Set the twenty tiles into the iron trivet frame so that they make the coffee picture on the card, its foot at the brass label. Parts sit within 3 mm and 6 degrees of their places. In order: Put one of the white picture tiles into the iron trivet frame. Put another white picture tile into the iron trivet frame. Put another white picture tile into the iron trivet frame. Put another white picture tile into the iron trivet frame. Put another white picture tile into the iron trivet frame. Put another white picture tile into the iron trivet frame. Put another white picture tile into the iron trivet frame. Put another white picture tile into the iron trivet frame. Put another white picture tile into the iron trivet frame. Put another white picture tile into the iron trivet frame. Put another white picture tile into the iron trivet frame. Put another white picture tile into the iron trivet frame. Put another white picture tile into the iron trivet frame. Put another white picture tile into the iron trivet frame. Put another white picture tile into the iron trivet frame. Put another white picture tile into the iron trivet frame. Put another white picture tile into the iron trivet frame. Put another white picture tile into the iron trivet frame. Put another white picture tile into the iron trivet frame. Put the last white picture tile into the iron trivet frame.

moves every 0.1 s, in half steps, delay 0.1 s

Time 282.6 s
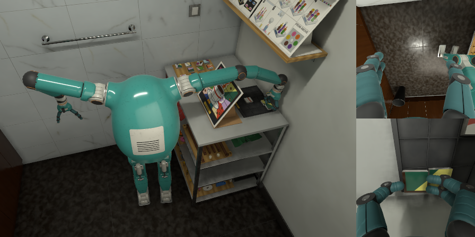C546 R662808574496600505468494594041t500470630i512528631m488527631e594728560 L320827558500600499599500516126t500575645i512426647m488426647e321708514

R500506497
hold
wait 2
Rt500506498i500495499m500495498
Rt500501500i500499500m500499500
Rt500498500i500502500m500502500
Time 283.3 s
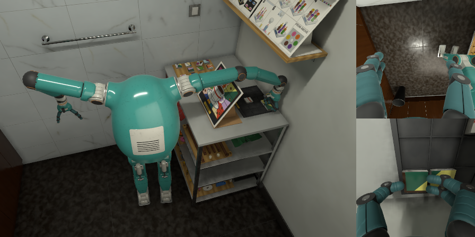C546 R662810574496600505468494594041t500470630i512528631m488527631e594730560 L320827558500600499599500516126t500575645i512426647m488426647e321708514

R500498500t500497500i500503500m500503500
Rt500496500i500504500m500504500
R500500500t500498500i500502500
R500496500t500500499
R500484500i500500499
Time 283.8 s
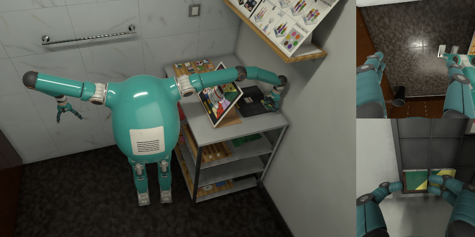C546 R662809574496600505468494594047t500466630i512531631m488531631e594729560 L320827558500600499599500516126t500575645i512426647m488426647e321708514

R495474506500494500500
R487470520500484500500
R475474540500468500500
R461482558498450501500
R447490576498432501500
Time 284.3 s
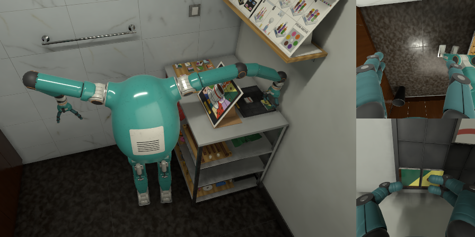C546 R659804578496600504456494590047t500467629i512531630m488531631e593722559 L320827558500600499599500516126t500575645i512426647m488426647e321708514

R436496590499416498500
R428498596499406498500
R426500597499404498500
R422500595500406500500
R420500592500406500500
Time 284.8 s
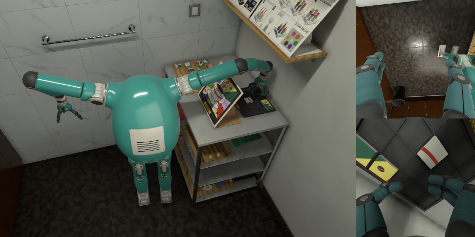C546 R644802599494600500409495541047t500467629i512531630m488531631e591715559 L320827558500600499599500516126t500575645i512426647m488426647e321708514

R417500589499406498500
R416500588502406499500
R413500587502406499500
R411500584502406499500
R407502582500404500500
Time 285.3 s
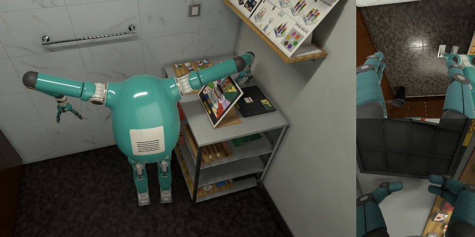C546 R619802626497600496416495447047t500467629i512531630m488531631e590716565 L320827558500600499599500516126t500575645i512426647m488426647e321708514

R407500579500406500500
R406500575502406499500
R405500573503406500500
R401502571501406502500
R400500570501406502500e473516556
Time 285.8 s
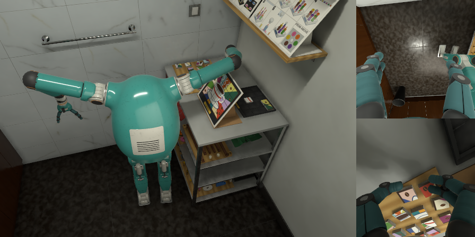C546 R593802647501600496490496401047t500467629i512531630m488531631e586721578 L320827558500600499599500516126t500575645i512426647m488426647e321708514

R397500567503404500500e468510560
R398500564502406499500
R398500561500406500500
R397500559501406502500
R392502556501406502500
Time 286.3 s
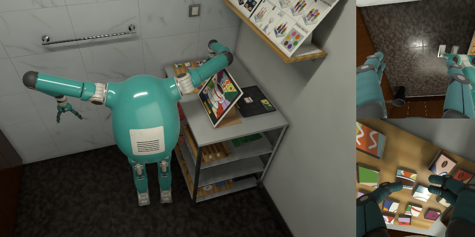C546 R566802664502600498571497430047t500467629i512531630m488531631e577726594 L320827558500600499599500516126t500575645i512426647m488426647e321708514

R390500554501406502500
R398504548501412502500
R411512541501426502500
R432518530501446502500
R455518520500464500500
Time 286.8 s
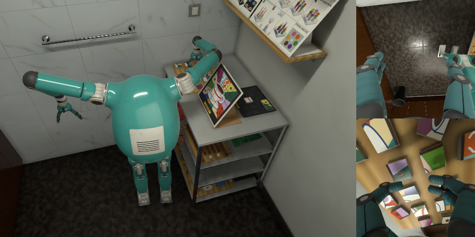C546 R538803678501600499600499505047t500467629i512531630m488531631e562731609 L320827558500600499599500516126t500575645i512426647m488426647e321708514

R476512511500482500500
hold
R500502500
R502502499500500500500
hold
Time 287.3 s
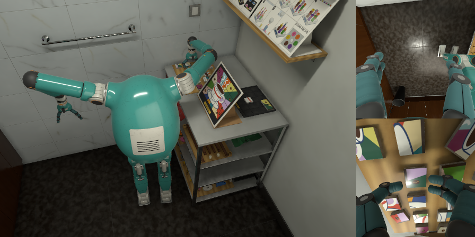C546 R531806681500600499598500522047t500467629i512531630m488531631e557734612 L320827558500600500599500516126t500575645i512426647m488426647e321708514

hold
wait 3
R498510501
R500522503
R501524502
R500516500
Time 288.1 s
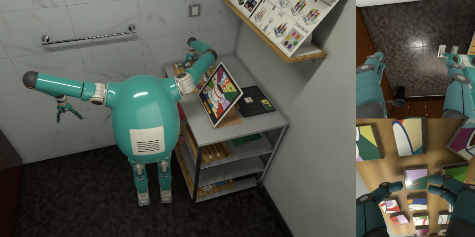C546 R531809681500600499598500522047t500467629i512531630m488531631e556735612 L320827558500600499599500516126t500575645i512426647m488426647e321708514

hold
R500502500
hold
hold
Rt500503500i500496500m500497499
Rt500511500i500489500m500489499
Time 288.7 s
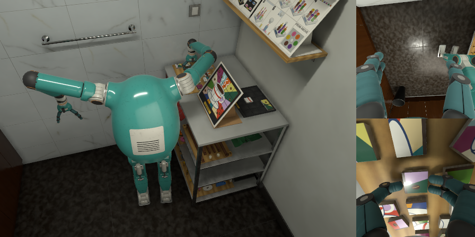C546 R531811681500600499598500522047t500467629i512531630m488531631e556736612 L320827558500600499599500516126t500575645i512426647m488426647e321708514

Rt500502499i500498499m500499499
Rt500503499i500497499m500498499
Rt500503498
Rt500504499i500496500m500497500
R500498500
R500486500
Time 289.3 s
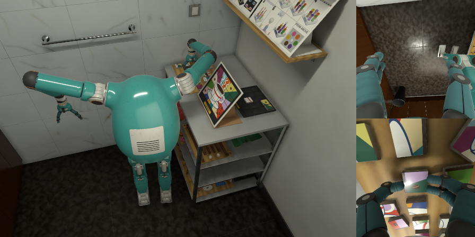C546 R531810681500600499598500522041t500470630i512528630m488528630e556736612 L320827558500600499599500516126t500575645i512426647m488426647e321708514

R502474499t500505498i500496499
R514464495500508500500
R527464486500522500500t500506498i500495498m500496499
R549472475500542500500e538472471
R569482465500560500500
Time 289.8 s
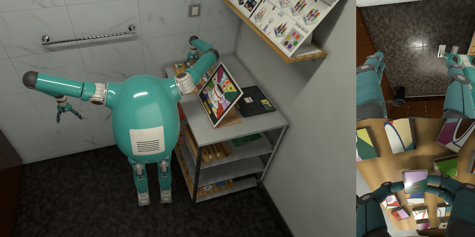C546 R535803679500600499599500511041t500470630i512528631m488528631e559732610 L320827558500600500599500516126t500575645i512426647m488426647e321708514

R587492453500578500500t500508497i500493497m500495498
R597500446497590500500
R602500442497596500500t500509497m500494498
R599498439499596498500
R597500436499596498500t500510496i500492497m500493498
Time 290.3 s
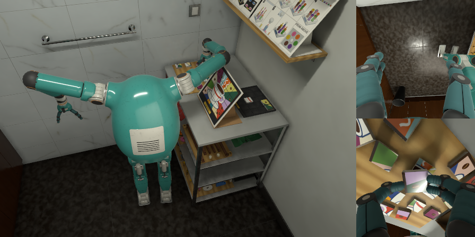C546 R560802665501600498578498437041t500470630i512528631m488528631e574727597 L320827558500600500599500516126t500575645i512426647m488426647e321708514

R597500433500596500500
R594500432498594501500t500511495i500491496m500492497
R593500431497596500500
R589500429497596500500
R588500424499596498500
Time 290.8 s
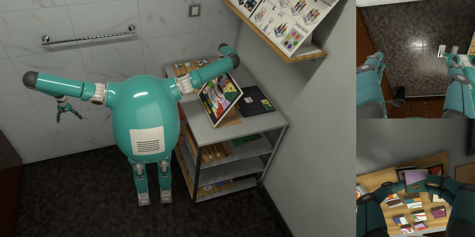C546 R586802647500600496498496400040t500470630i512528631m488528631e585721579 L320827558500600500599500516126t500575645i512426647m488426647e321708514

R587500423500596500500
R586498421498596501500
R585498417498596501500
R581500415498594501500
R580500413500594500500
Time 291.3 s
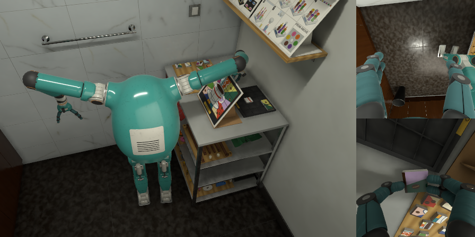C546 R609802625497600497420496440040t500470630i512528631m488528631e590715563 L320827558500600500599500516126t500575645i512426647m488426647e321708514

R577500410500596500500
R576498409498596501500e500482457
R573498408498596501500e499488460
R569500406500596500500
R567500400500594500500
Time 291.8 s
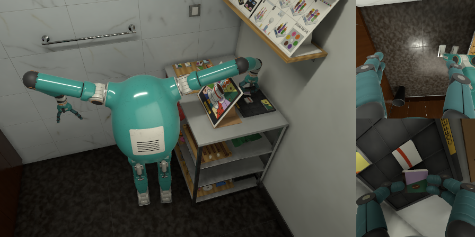C546 R630802601495600499404496527040t500470630i512528631m488528631e591709551 L320827558500600499599500516126t500575645i512426647m488426647e321708514

R566498399500596500500
R561500402500594500500
R554508413500580500500
R542514427500564500500
R528516448500544500500
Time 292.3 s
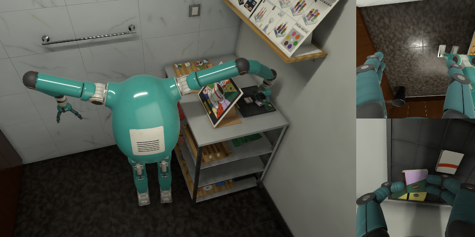C546 R646803576497600503455496589040t500470630i512528631m488528631e590707546 L320827558500600500599500516126t500575645i512426647m488426647e321708514

R517514467499526498500
R508508484499512498500
R502502496
hold
R500500500
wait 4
R498510501504500502500
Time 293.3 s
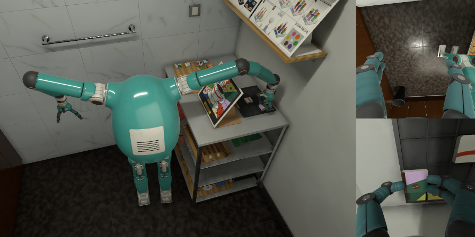C546 R650805570498600503471497596040t500470630i512528631m488528631e590708547 L320827558500600499599500516126t500575645i512426647m488426647e321708514

R500522503505500504500
R500522503
R500514500
R500508497
R500506497
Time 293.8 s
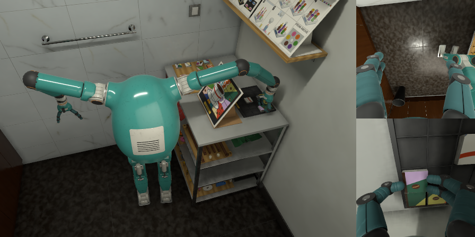C546 R650809570496600505471494595040t500470630i512528631m488528631e591711549 L320827558500600499599500516126t500575645i512426647m488426647e321708514

hold
hold
R500500500501500502500t500509497i500492497m500493498
Rt500503499i500497499m500498499
R500500500t500499500i500501500m500501500
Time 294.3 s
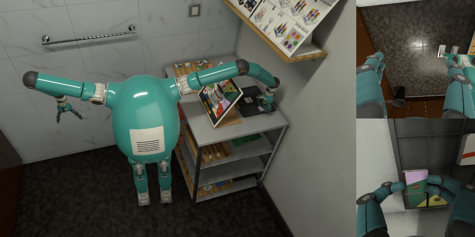C546 R650810570496600505471494596041t500470630i512528631m488528631e591711550 L320827558500600499599500516126t500575645i512426647m488426647e321708514

Rt500498500i500502500m500502500
Rt500496500i500504500m500504500
Rt500497500i500503500m500503500
hold
hold
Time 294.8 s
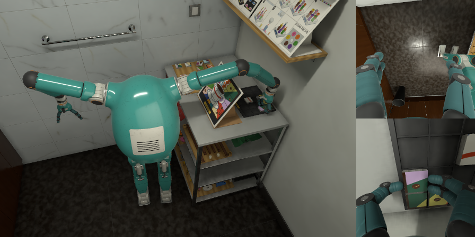C546 R650810570496600506471493596047t500467630i512531631m488532631e591711550 L320827558500600500599500516126t500575645i512426647m488426647e321708514

R500498500
R500488500
R502476499
R502462499
R499456498
R497470500
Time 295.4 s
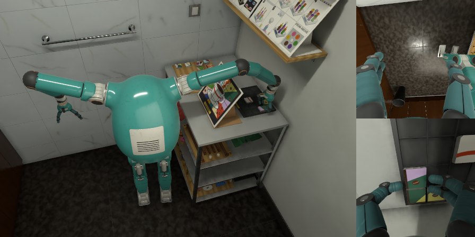C546 R650805570496600506471493596047t500467630i512532631m488532631e591709547 L320827558500600499599500516126t500575645i512426647m488426647e321708514

R498490501
hold
hold
hold
B508501500
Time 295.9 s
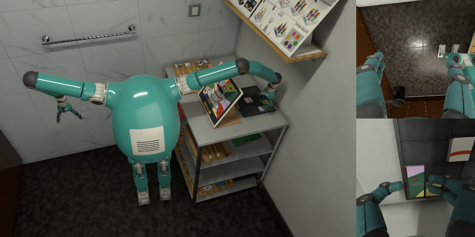C546 R650801570496600506471493596047t500467630i512532631m488532631e590707545 L320827558500600499599500516126t500575645i512426647m488426647e321708514

B523503500
B539504500
B549505500
B553505499
B548505499
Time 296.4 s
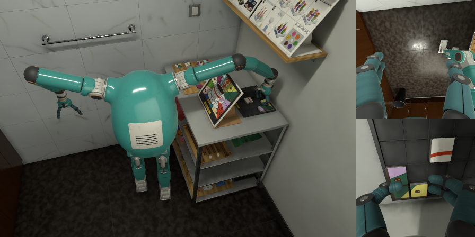C546 R647801581496600506471493595047t500467630i512532631m488532631e586707559 L317827569500600500599500516126t500575645i512426647m488426647e318708528

B537504500
B520502500
hold
hold
hold
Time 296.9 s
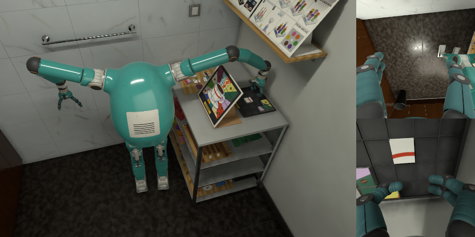C546 R642801601496600505471494596047t500467630i512532631m488532631e582707576 L312827590500600499599500516126t500575645i512426647m488426647e313708545

hold
hold
hold
hold
hold
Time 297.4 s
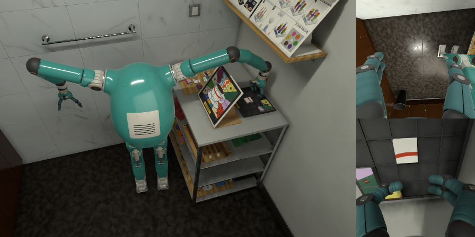C546 R642801599496600506471493596047t500467630i512532631m488532631e582707575 L312827588500600499599500516126t500575645i512426647m488426647e314708544

hold
hold
R500496500
R498492501
R487490510500496500500
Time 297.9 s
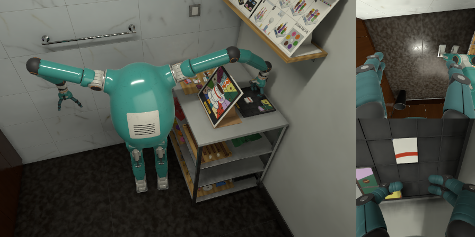C546 R642801599496600506471493596047t500467630i512532631m488532631e582707575 L312827588500600499599500516126t500575645i512426647m488426647e314708544

R474490522500490500500
R454492538499482498500
R436494555499474498500
R420496567499466498500
R408500577500462500500
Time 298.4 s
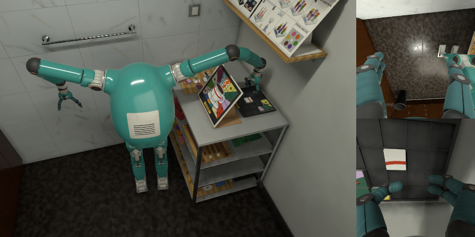C546 R632799607496600505459494591047t500467630i512532631m488532631e580701572 L312827588500600499599500516126t500575645i512426647m488426647e314708544

R400500580500460500500
R400500577499458498500e496492501
R400500577500458497500
R399500578502458499500
R398500577500458500500
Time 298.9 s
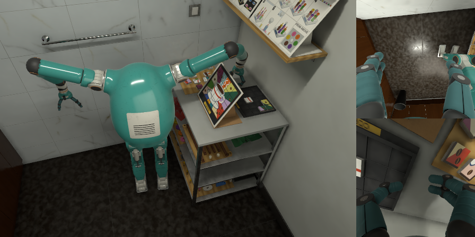C546 R606799627496600502428496570047t500467630i512532631m488532631e578697572 L312827588500600499599500516126t500575645i512426647m488426647e314708544

R399500576500460500500
R398500574502460499500
R397500572502458499500
R397500572502458499500
R397500572502460499500
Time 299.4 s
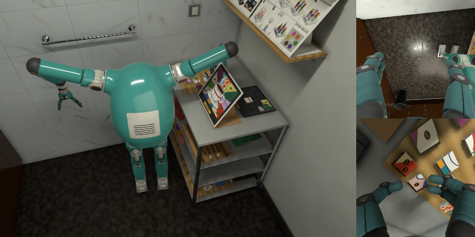C546 R578799647497600501407497536047t500467630i512532631m488532631e580703581 L312827588500600499599500516126t500575645i512426647m488426647e314708544

R395500571502460499500
R394500569502458499500
R396502568502460499500e492566582
R396502568502462499500e481558586
R393500568502464499500e470558592
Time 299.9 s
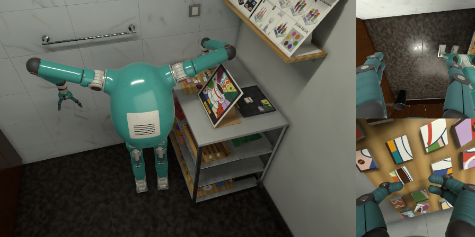C546 R550799666498600502400498498047t500467630i512532631m488532631e581719600 L312827588500600499599500516126t500575645i512426647m488426647e314708544

R393498568502470499500e460556592
R393502565502482499500e448552593
R395502564502490499500e441542587
R406512555
R421524546503498500500
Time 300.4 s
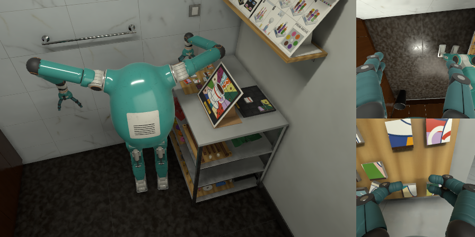C546 R521799684499600502403499475047t500467630i512532631m488532631e569733625 L312827588500600499599500516126t500575645i512426647m488426647e314708544

R443528531
R465522520
R485514509502500499500
hold
hold
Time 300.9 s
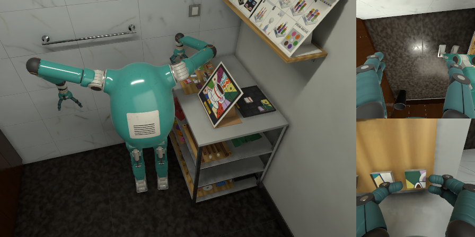C546 R507804692499600503403500474047t500467630i512532631m488532631e558740635 L312827588500600499599500516126t500575645i512426647m488426647e314708544

hold
hold
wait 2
R501500502
hold
hold
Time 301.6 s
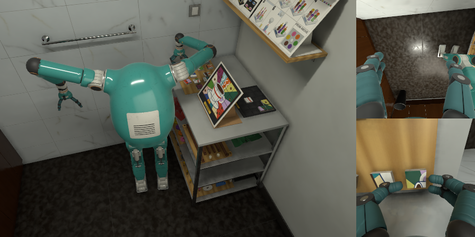C546 R508804692500600504403501474047t500467630i512532631m488532631e558740635 L312827588500600500599500516126t500575645i512426647m488426647e314708544

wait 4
R496508505
R496516511
R496524508
R498526504
R498522501
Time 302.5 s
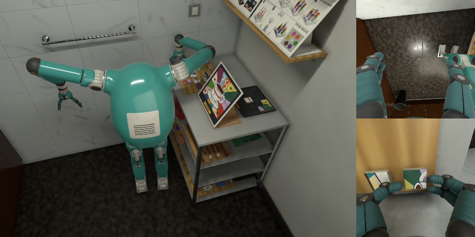C546 R507807693500600504403501474047t500467630i512532631m488532631e557741636 L312827588500600499599500516126t500575645i512426647m488426647e314708544

R500514500
hold
R500502500
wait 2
Rt500508500i500492500m500492500
Rt500500501i500500499m500499500
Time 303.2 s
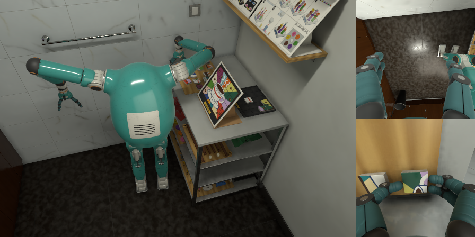C546 R507811693500600504403501474047t500467630i512531631m488532631e557743636 L312827588500600500599500516126t500575645i512426647m488426647e314708544

Rt500502499i500498499m500498499
hold
Rt500505498i500496499m500496499
R500498500
R500490500
R500476500
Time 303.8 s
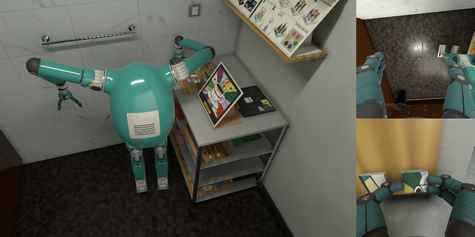C546 R507810693500600504403501474041t500470629i512528630m488528630e557743636 L312827588500600499599500516126t500575645i512426647m488426647e314708544

R509462498t500504499
R524454492t500505499i500496500m500496499
R544460481
R566472471t500506498i500495499m500494498
R588486460499500498500
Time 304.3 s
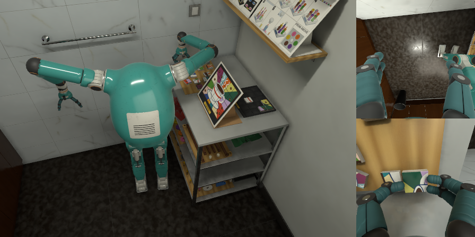C546 R513801691500600504403501474041t500470630i512528631m488528631e561738633 L312827588500600500599500516126t500575645i512426647m488426647e314708544

R606496451t500508497i500494498m500493498
R612500446
R614500442499500498500t500509496i500493497m500492497
R612500439499498498500
R611500434499498498500t500510496i500492497m500491497
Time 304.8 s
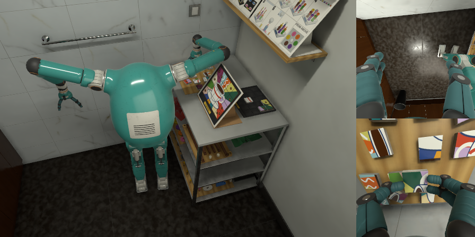C546 R543800677500600503403501474041t500470630i512528631m488528631e577729613 L312827588500600500599500516126t500575645i512426647m488426647e314708544

R608498434
R609498431499500498500
R606500428t500511495i500491496m500490496
R605500426499498498500
R602500423500498497500
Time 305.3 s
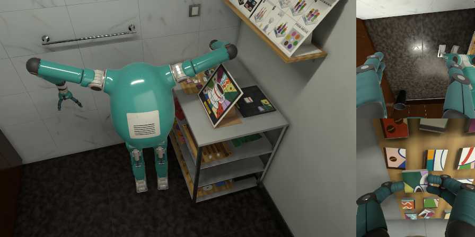C546 R572800658501600503404501474040t500470630i512528631m488528631e582712591 L312827588500600500599500516126t500575645i512426647m488426647e314708544

R601498422e488454446
R599498418499500498500
R595500417499498498500
R595500414499498496500
R593500411
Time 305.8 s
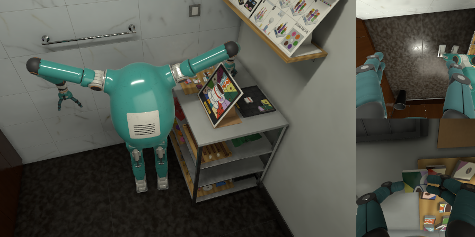C546 R599800637502600503404503473040t500470630i512528631m488528631e579700577 L312827588500600500599500516126t500575645i512426647m488426647e314708544

R591498409
R589498409
R586500405499498498500e502504470
R582500404499498496500
R581500402
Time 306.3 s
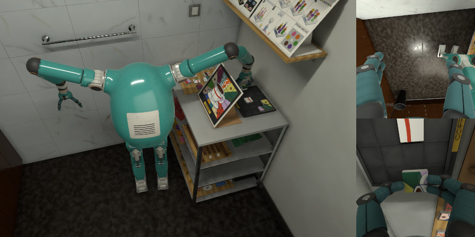C546 R621800614503600503404503472040t500470630i512528631m488528631e578697569 L312827588500600500599500516126t500575645i512426647m488426647e314708544

R580500400
R573504405499498498500
R560510418
R544514436
R530514457e511524494
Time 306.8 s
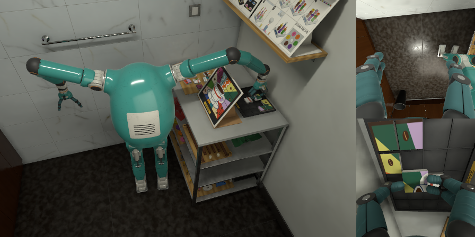C546 R643801588504600504404505471040t500470630i512528631m488528631e580702565 L312827588500600500599500516126t500575645i512426647m488426647e314708544

R517510477
R507504489
R502502499499500498500
R500500500
hold
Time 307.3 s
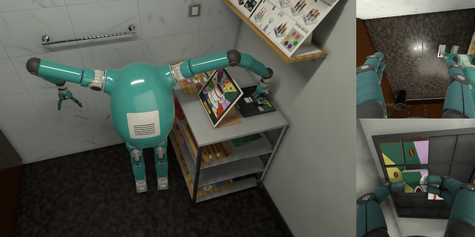C546 R646803583504600504404505471040t500470630i512528631m488528631e582706564 L312827588500600499599500516126t500575645i512426647m488426647e314708544

hold
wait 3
R499510498
R498520497500500503500
R499524498
R500522500
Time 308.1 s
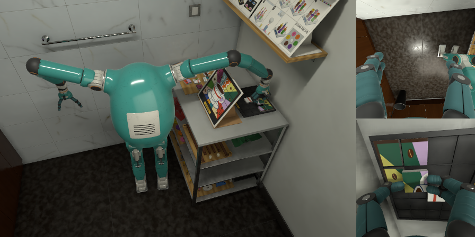C546 R646805583504600503404505471040t500470630i512528631m488528631e582707565 L312827588500600500599500516126t500575645i512426647m488426647e314708544

R500518500
R500512500
R500508500
R497506500
hold
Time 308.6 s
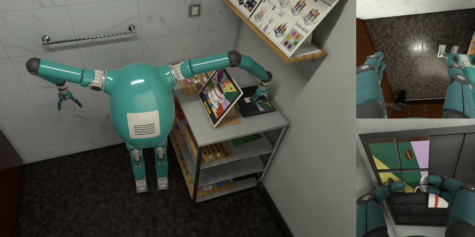C546 R646810583503600503404504471040t500470630i512528631m488528631e583709567 L312827588500600500599500516126t500575645i512426647m488426647e314708544

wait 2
Rt500509496i500493498m500493497
R500498500t500503499i500498499m500498499
R500488500t500499500i500501500m500501500
R500478503t500497500i500502500m500502500
R497472515t500496500i500504500m500504500
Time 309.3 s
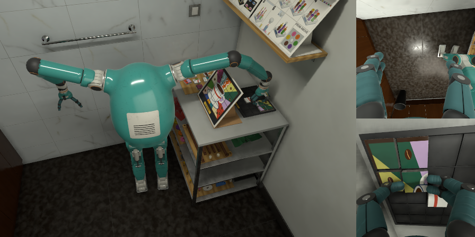C546 R645808583504600503404504471041t500470630i512528630m488528631e583708567 L312827588500600499599500516126t500575645i512426647m488426647e314708544

R492472532t500497500i500503500m500503500
R487478555t500499499
R480486579
R470496599
R463500612498500501500t500501500
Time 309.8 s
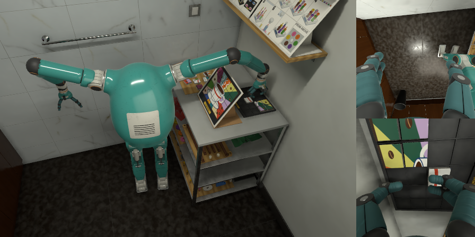C546 R642803594504600503404504471047t500467630i512531630m488531631e581705568 L312827588500600499599500516126t500575645i512426647m488426647e314708544

R457500617
R450500615
R444500611501500502500
R438500606500498503500
R432500601
